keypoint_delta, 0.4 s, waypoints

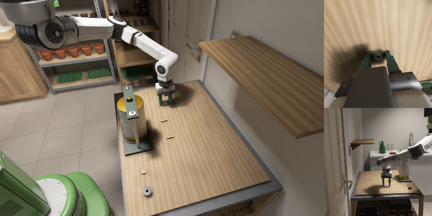R 7 634 745, 0 100 0, -98 0 -20, 44. Base. Camera 658, -1 67 74, 100 2 0

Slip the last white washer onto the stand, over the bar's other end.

R500499500463501492538501508 B500500500
